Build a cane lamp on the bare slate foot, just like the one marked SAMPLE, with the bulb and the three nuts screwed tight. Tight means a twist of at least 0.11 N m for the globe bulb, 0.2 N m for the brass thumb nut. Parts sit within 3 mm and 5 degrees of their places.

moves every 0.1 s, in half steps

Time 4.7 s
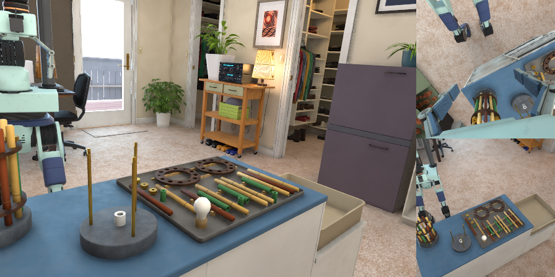C515 R360525480500600500588500547138e311420544

hold
B503502502
B510507506
B520514513
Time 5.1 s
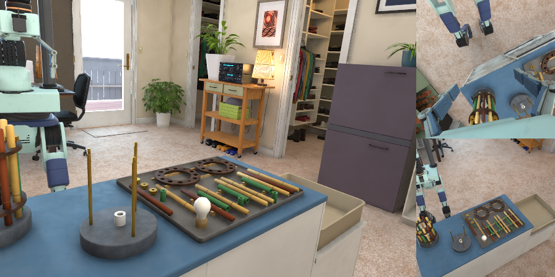C515 R364525479500600500588500548138e313420543

B529520519
B537526524
B542531528
B546534531
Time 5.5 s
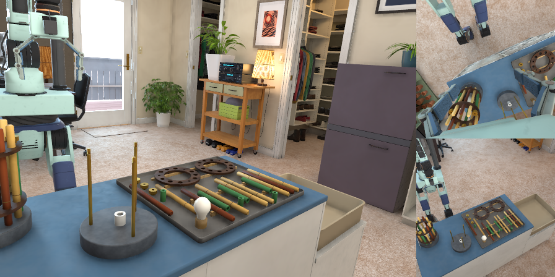C515 R388525475500600500584500555138e330420536

B549535532
B548535532
B547534531
B542530528
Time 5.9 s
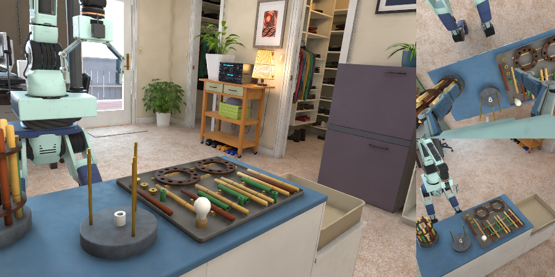C515 R417526473500600500578500562138e357420528

B536526524
B529521520
B521515514
B512508508
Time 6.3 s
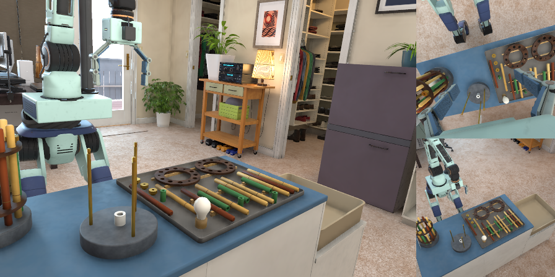C515 R438526474499600500574500567138e374420524

hold
hold
hold
hold
hold
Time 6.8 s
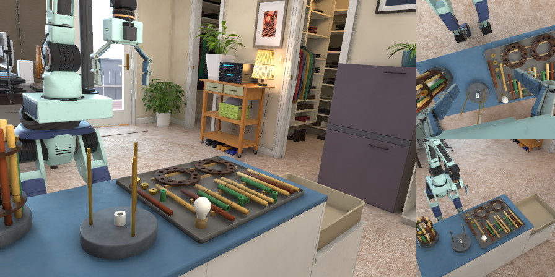C515 R438525474500600500574500567138e375420524

hold
R511502491500492500460
R528508480500484500460
R553526461500470500460
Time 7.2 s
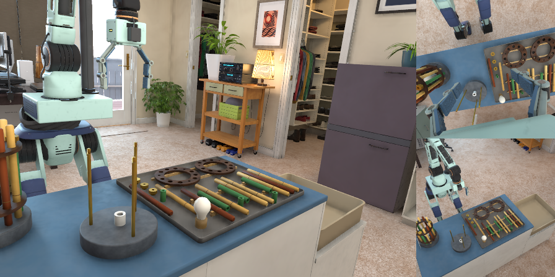C515 R442527471500600500568500573120e377421521

R572542446500458500460
R581552437500452500460
R587554434498448500460
R589552434498448498472
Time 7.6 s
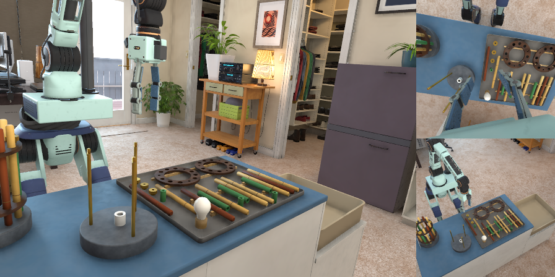C515 R461538457498600501536500593063e395428505

R587552434498448498500
R589554432498448498500
R591556432498448498500
R589554434498446498500
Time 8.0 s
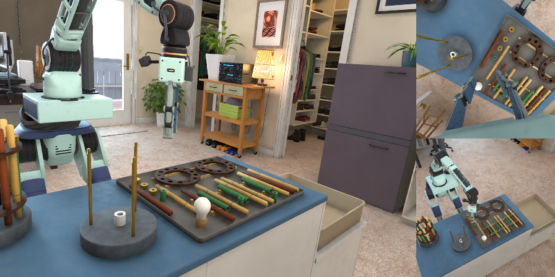C515 R480550443499600501497499600057e411444489

R589554434500446498500
R589558434500448496500
R583566439498452496500
R564580454498462498500
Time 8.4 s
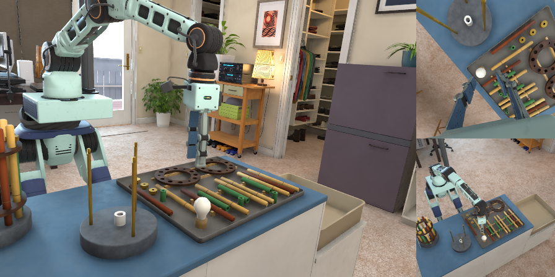C515 R498564430499600501461499592057e425470477

R543588468498476498500
R525574482498488498500
R511550493
R504524500498498498500
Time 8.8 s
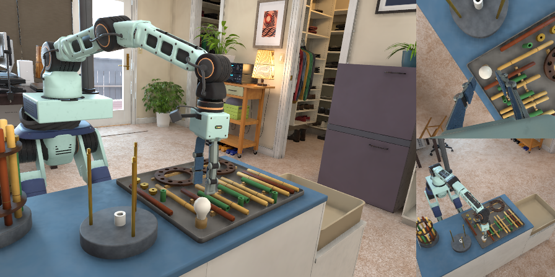C515 R502578426499600501453499588057e432488474

hold
hold
hold
hold
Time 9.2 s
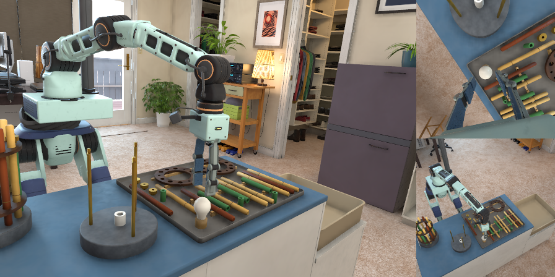C515 R502579426500600500453500588057e431488474

R500516498500500498500
R500532498
R502542500
R502542500
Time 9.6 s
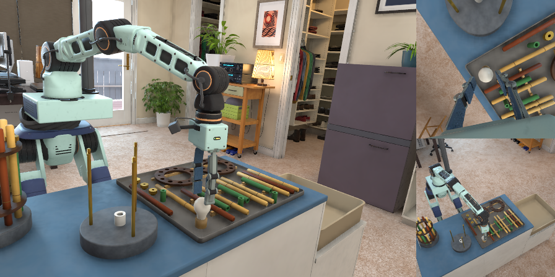C515 R502585426500600500453500588057e432491474

R502540500
R500536500
R500522500
R500508500
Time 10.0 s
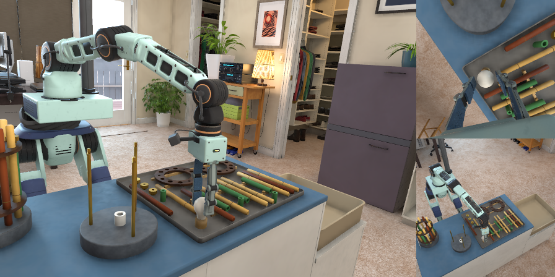C515 R502592426500600500453500588057e433495473

R500500498
R500500500500500498460
R500500500500500500460
R500498500500500500460
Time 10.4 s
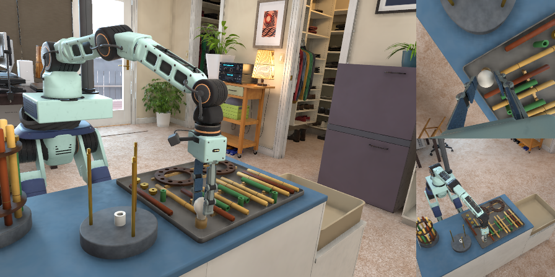C515 R502592426501600500453500588044e432495473

R500500500500500500460
R500500500500500500490
R500500500500500500490
R500500500500500500490
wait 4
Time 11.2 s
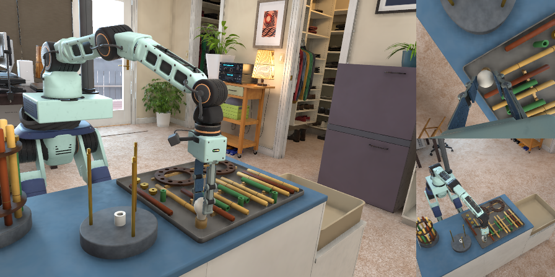C515 R502592426501600500453500588042e432495473

R500480500
R498456500
R494422499
R488400497502496500500
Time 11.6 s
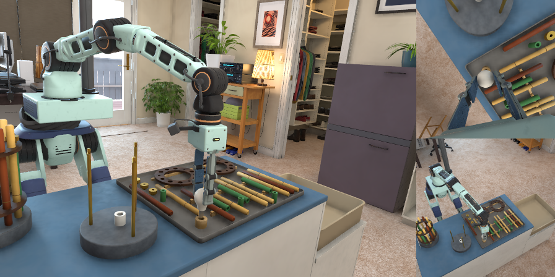C515 R502583426501600500453501588042e431488474

R471388492502490500500
R453390486500486502500
R432400480500482502500
R417414473502476502500
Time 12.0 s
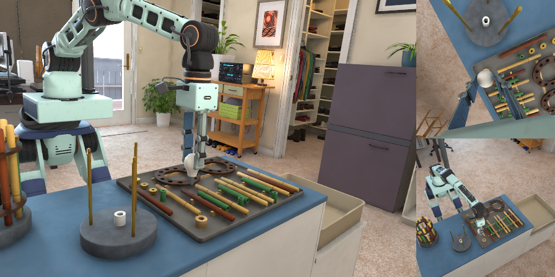C515 R495561424501600500446501584042e422470473

R403428468502470500500
R395444467500468500500
R389464465500468502500
R390486463500466502500
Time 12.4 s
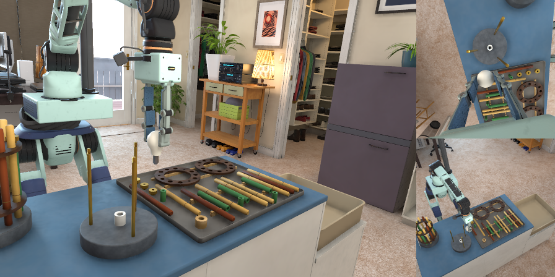C515 R473547417502600500428501570042e405454472

R405534468500470502500
R428578476500478502500
R461604485500488502500
R483608493
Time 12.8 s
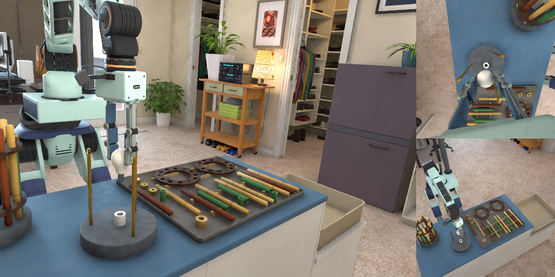C515 R454557410501600501416500554042e396455467

R496584498
R500554500
R500524500
hold
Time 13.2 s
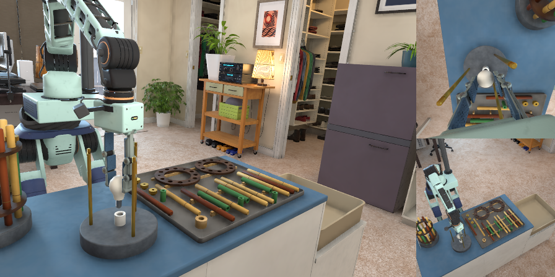C515 R453574410501600500415500553042e398460464

hold
hold
hold
R500502500
R502506502
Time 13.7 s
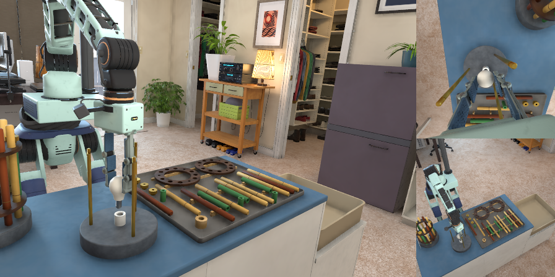C515 R453574410501600500416500554042e398460464

R502508502
R502510502
R502510502
R500510502
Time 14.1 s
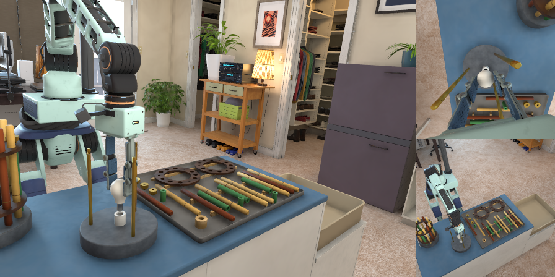C515 R454576410501600500416500554042e399461464

R500512500
R500512500
R500510500
R500510500
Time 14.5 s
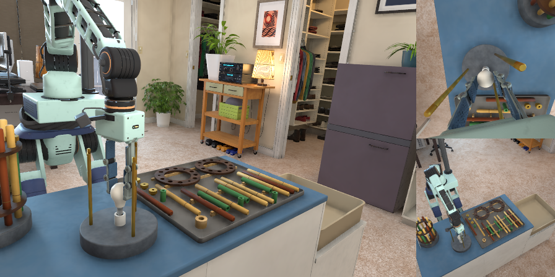C515 R454578411501600500416500554042e399462463

R500512500
R500512500
R500512500
R500510500
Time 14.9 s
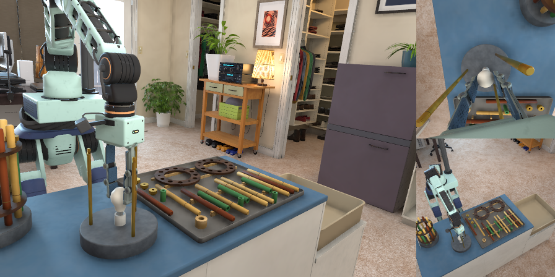C515 R454581411501600500416501554043e400463462

R500510500
R500500500
hold
hold
hold
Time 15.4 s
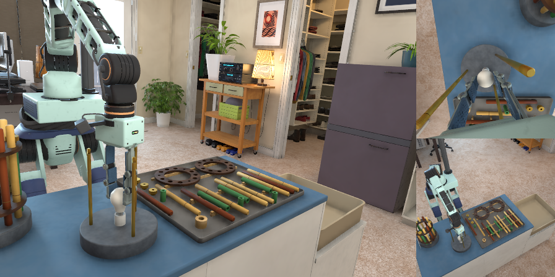C515 R454581410501600500416501554042e400464462

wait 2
R500500500500500500505
hold
R500500500500510500500
R500500500502550500500
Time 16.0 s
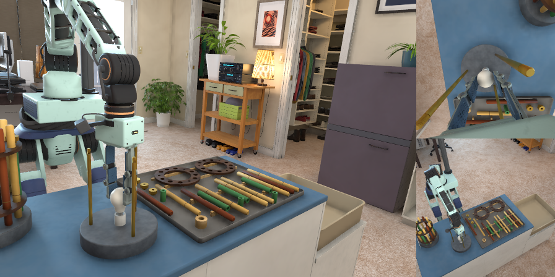C515 R454581410501600500417501556043e400463462

R500500500502590500500
R500500500500606500500
R500500500500602502500
R500500500500576502500
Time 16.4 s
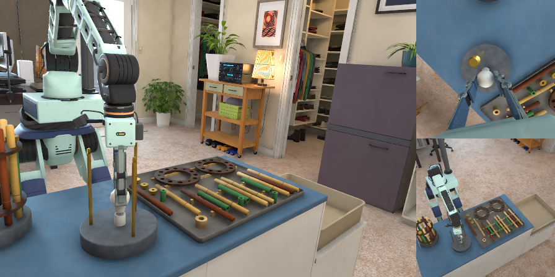C515 R454581410501600500475500597043e405462466

R500500500500550500500
R500500500502538500500
R500500500502536500500
R500498500502536500500
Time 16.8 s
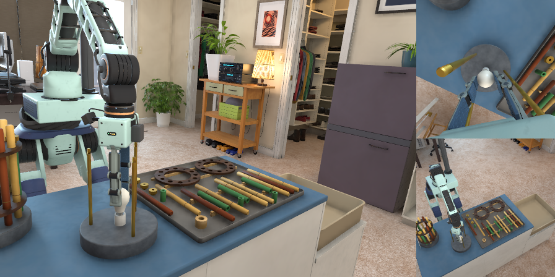C515 R454581410501600500509500600043e407462467

R502498500502544500500
R502500502502570500500
R502500502502596500500
R502498502502608500500
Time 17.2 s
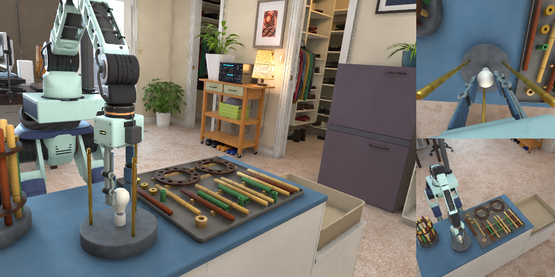C515 R454581410500600500558500581043e411462470

R502498502502608498500
R502498502502610498500
R502498502502602500500
R502498502500574500500
